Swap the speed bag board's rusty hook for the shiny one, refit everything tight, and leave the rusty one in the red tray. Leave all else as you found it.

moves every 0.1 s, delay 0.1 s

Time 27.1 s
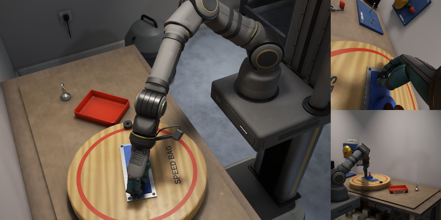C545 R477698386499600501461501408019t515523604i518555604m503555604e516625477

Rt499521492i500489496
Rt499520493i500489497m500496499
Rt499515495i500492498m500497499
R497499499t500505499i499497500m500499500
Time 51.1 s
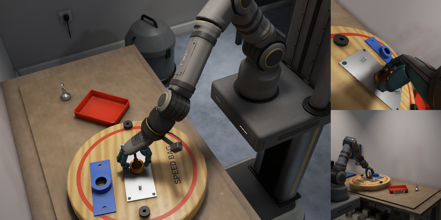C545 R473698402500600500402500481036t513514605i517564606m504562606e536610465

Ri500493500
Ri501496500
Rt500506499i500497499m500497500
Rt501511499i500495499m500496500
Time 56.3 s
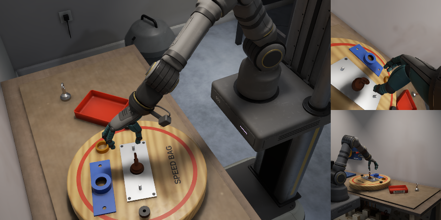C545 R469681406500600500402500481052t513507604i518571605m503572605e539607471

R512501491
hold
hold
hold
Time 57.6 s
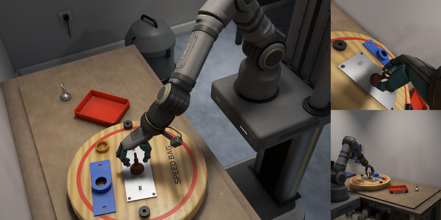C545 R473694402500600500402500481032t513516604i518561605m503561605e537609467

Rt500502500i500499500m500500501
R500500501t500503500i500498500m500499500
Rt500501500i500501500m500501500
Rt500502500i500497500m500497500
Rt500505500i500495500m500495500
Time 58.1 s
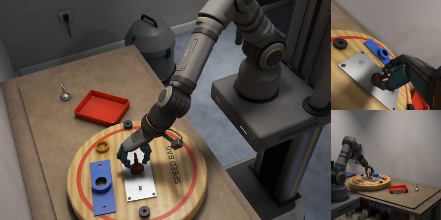C545 R473695402499600500402499481029t513518604i518559605m503560605e537610466

hold
Rt500505500i500495500m500495500
Rt500504500i500495500m500495500
Rt500504500i500495500m500495500
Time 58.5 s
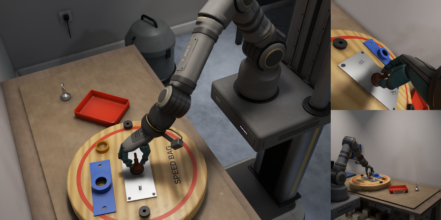C545 R473695402499600500402499481017t513524605i518553605m503554605e537610466

Rt499504500i500495500m500495500
Rt499504500i500495500m500495500
Rt500505500i500494500m500495500
Rt500505500i500494500m500494500
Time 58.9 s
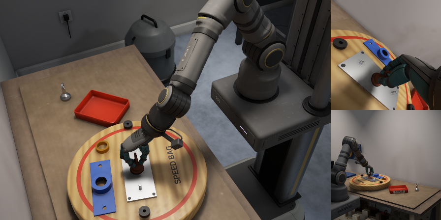C545 R473695402499600500402499481007t513528605i518548606m503548606e537610466

Rt500501499i500498499m500499499
Rt500505498i499496498m500498498
Rt501510497i499494497m501497498
Rt501509497i500497498m500498499
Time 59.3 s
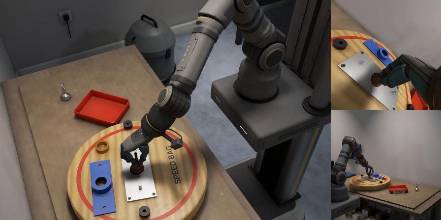C545 R473695402499600500402499481004t512528605i518544606m503546605e537610466

R500498501t501508498i500499499
R500489501i500499499
R499477502i500499499
R495464510i500499499
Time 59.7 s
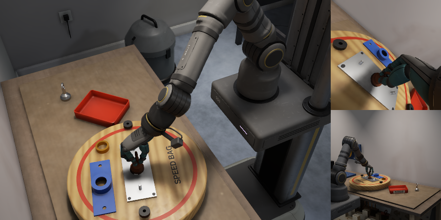C545 R473693402499600500402499481004t512528605i518543606m503546605e538609467

R490458521
R483468536500501500500t501509497i500499498
R477484548500502500500t501510497i499498498
R474497555500503500500i499496497
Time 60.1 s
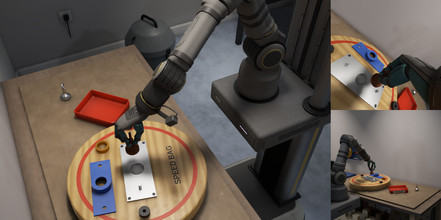C545 R470681410499600500402499482004t512529604i518545606m503547605e542605472

R472503558500503500500m501497499
R473505559500503499500i500494498
R472505559500503500500m501496498
R473505558500503500500e495501518
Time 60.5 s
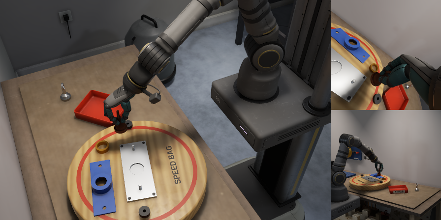C545 R460682431500600500401500485003t513530604i518545605m503547606e545604478

R473504558
R473505558500502500500
R472505558500503500500
R472505558500503500500
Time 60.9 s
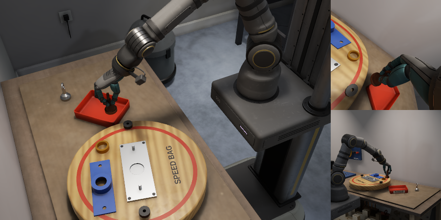C545 R451684451500600500401500488003t513530604i518545605m504547605e543604485

R474508556500503500500
R478519547
R483531535
R490534521500501500500
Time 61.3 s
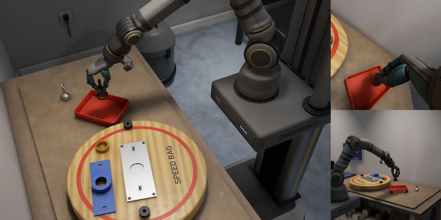C545 R442688470500600499400500491003t513530604i518545605m504547605e538607491

R496529509
R499517502
hold
R500502500
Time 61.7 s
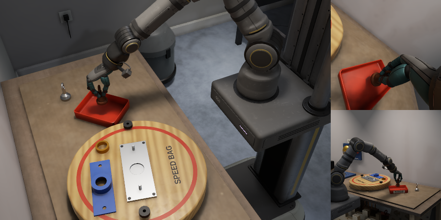C545 R440698473500600499400500492003t513530604i518545605m504547605e532610493

hold
hold
R500508500
R500517500
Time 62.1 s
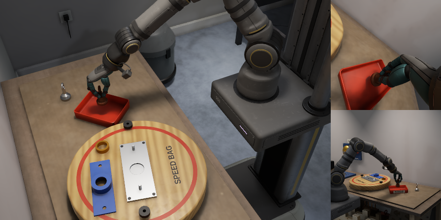C545 R440698473500600499400500492003t513530604i518545605m504547605e532611493

R500523500
R499522500
R500518500
R500513500
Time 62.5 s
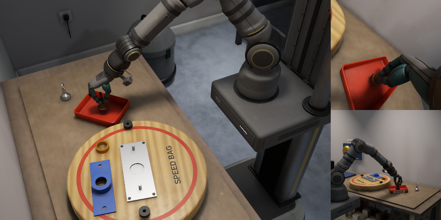C545 R440706473500600499400500492003t513530604i518545605m504547605e529612491

R500507500
hold
hold
hold
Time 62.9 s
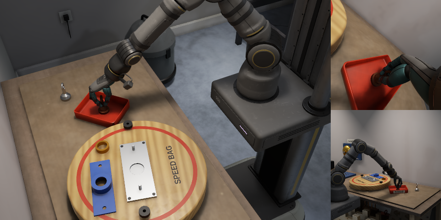C545 R440708473500600499400500492003t513530604i518545605m504547605e527614490

Rt500504499i499497499m500498499
Rt499500500i500499500m500499500
Rt500499500i500501500m500501500
Rt500499500i500502500m500502500
Rt500498500i500503500m500503500
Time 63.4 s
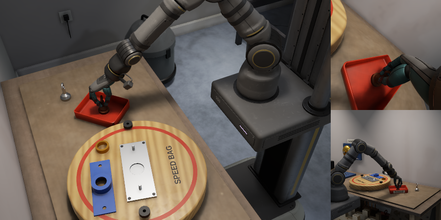C545 R440708473500600499400500492006t513529605i518546606m504548606e527614490

Rt500497500i500503500m500503500
Rt500492500i500511500m500509500
Rt500490500i500513500m500511500
Rt500493500i500510500m500508500
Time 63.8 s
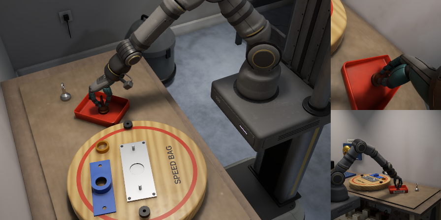C545 R440708473500600499400500492014t512525605i518551606m504552605e527614490

hold
hold
hold
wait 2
R500494500
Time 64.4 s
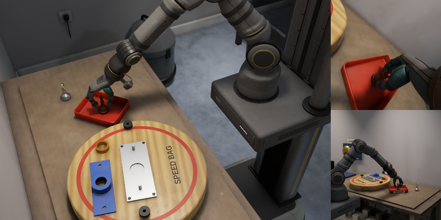C545 R440708473500600499400500492030t512518605i518561606m504560606e527614490

R500482500
R498467501
R493453503
R481456510500502500500e505499516
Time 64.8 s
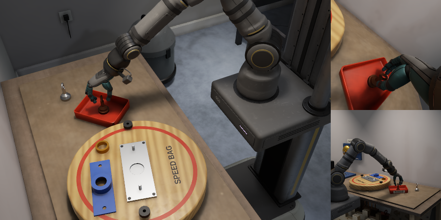C545 R440701473500600499400499492030t512518605i518561606m504560606e530612491

R464473520500504500500
R450492528500506500500
R442502531500506500500
R442505531501506500500
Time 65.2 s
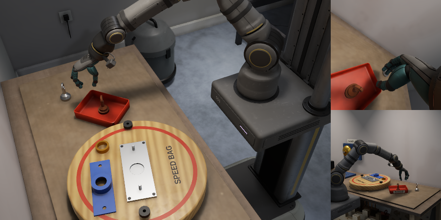C545 R427692480500600499400500497030t512518605i518561606m504560606e527615497

R444506530501506500500
R452506527501505500500
R464505520500504501500
R478504512
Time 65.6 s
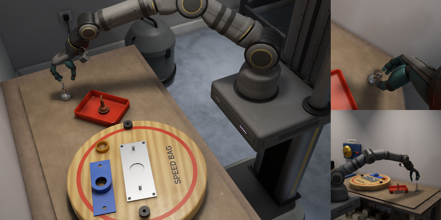C545 R409694491501600500400501503030t512518605i518561606m504560606e513632498

R489502506
hold
hold
hold
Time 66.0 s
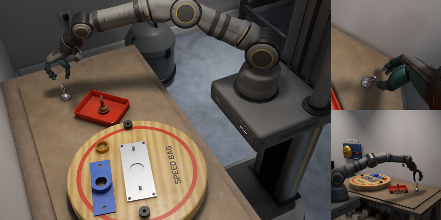C545 R405695493500600500400500505030t512518605i518561606m504560606e509640497

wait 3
R500507496501501499500
R500516493
R500527494
R500533497500500500500
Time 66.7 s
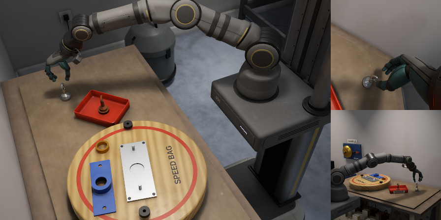C545 R405698492500600501400500506030t512518605i518561606m504560606e508641496

R500531499
R500525500
R501515500
hold
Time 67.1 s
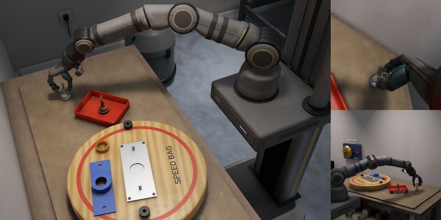C545 R405708491500600500400500505030t512518605i518561606m504560606e507644496

R500501500
hold
hold
Rt500504500i499495500m500497500
Rt500506500i499493500m500494500
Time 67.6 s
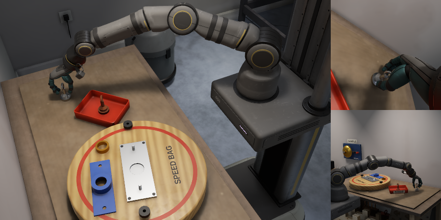C545 R405709491500600500400500505030t512518605i518561606m504560606e507644496

Ri500493500
Rt500505500i500493500m500494500
Rt500504500i500493500m500494500
Rt500504500i500493500m500494500
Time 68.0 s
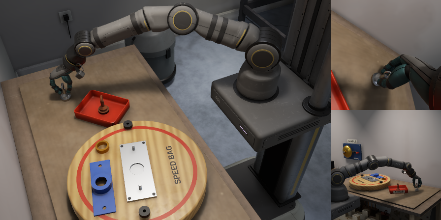C545 R405709491500600500400500505015t513525605i518552606m504553606e507644496

Rt500505500i500493500m500494500
Rt500505500i500493499m500494499
Rt500505500m500494500
Rt500503499m500499499
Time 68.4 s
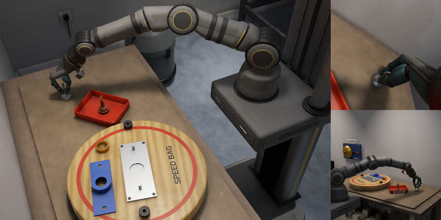C545 R405709491500600500400500505005t513528605i518544606m503546606e507644496

Rt501508497i499495498m500498498
Rt501511496i499493498m500498498
R500498500
R500488500t500507498i500494498m500497499
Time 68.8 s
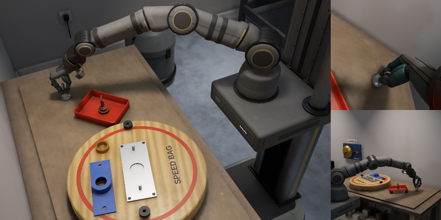C545 R405709491500600500400500505003t513529604i518544606m503547605e507644496

R500474500
R500457500i500496498
R502446497t501508498i499498499
R512449485500499500500t502509497m501496498
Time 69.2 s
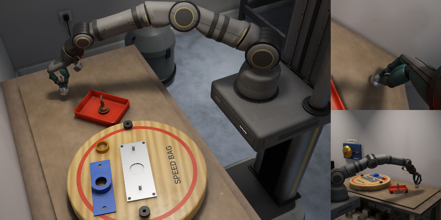C545 R404699491500600500400500506003t512528605i518541605m503547605e508641496

R523460470500498500500t502510497i500498499e520460498
R533476458500497500500t503511496i500497499
R538487451500496500500
R540493448500495499500t502511497
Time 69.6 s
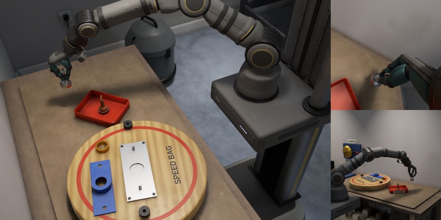C545 R412687481500600500400500503002t512529604i518541605m504547605e514629495

R541495447500496499500
R541496447500496499500
R542496448500496500500
R541496448500496500500
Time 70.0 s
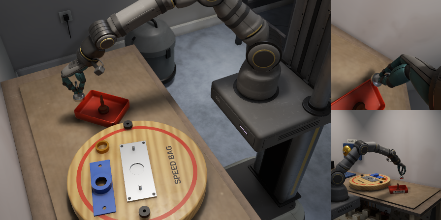C545 R427685462500600501400500498002t512529605i518541605m504547605e524617489

R541496448500496499500
R541496447500496499500
R541496447499496499500
R541496447499496500500
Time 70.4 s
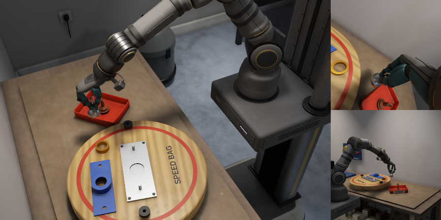C545 R442684443500600501400500493002t512529605i518541605m504547605e532610481

R540497448500495500500
R540499448500495499500e512495487
R541500448500495499500e509498488
R540500448500496500500
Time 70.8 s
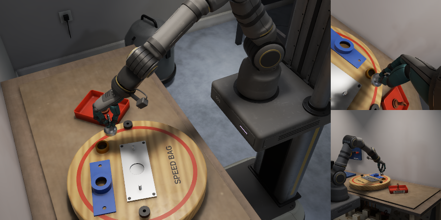C545 R456683424500600501401500487002t512529605i518541605m504547605e538607476

R540501449500496500500
R535504455500496500500
R528508464500497499500
R518514477
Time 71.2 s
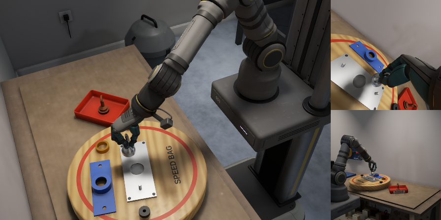C545 R469684407500600501402500482002t512529605i518541605m504547605e541607470

R510518487
R504521495499499500500t503511496i499498499
R501520499
R500514501
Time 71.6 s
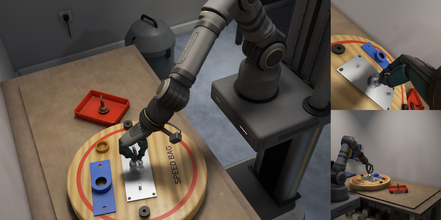C545 R473690402500600500402500481002t513529604i518542605m504547605e539608467

hold
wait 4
R499499500
hold
hold
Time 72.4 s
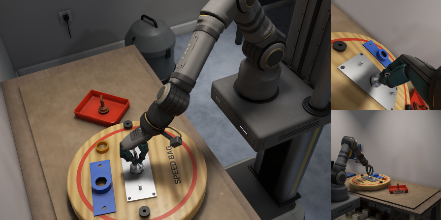C545 R473693402500600500402500481002t513529604i517542605m504547605e539609466

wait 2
R499500502
R499501502
R499502502
R500504501
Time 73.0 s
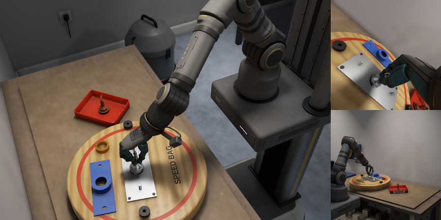C545 R473693402500600500402500481002t513529604i517542605m504547605e538609466

R500505500
R500504500
hold
hold
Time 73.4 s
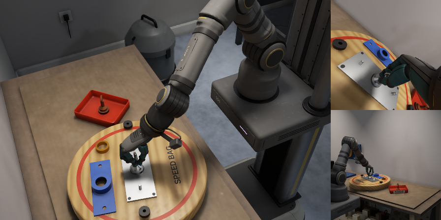C545 R473695402500600500402500481002t513529604i517542605m504547605e538610465

R500500501
hold
hold
hold
Rt501506499i500499500m500498499
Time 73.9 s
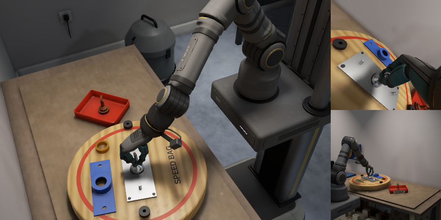C545 R473695402500600500402500481002t513529604i517542605m504547605e538610465

Rt500499500i500501500m500499500
Rm500501500
Rt500499500i500501501m500502500
Rt500499500i500503501m500503500
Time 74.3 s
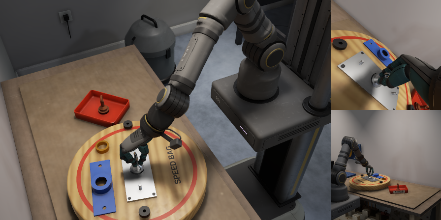C545 R473695402500600500402500481006t512527605i517542605m504548605e538610465

Rt500498500i500504501m500503500
Rt500492500i500515501m500508500
R499500501t500489500i500521499m500511500
Rt500492500i500517498
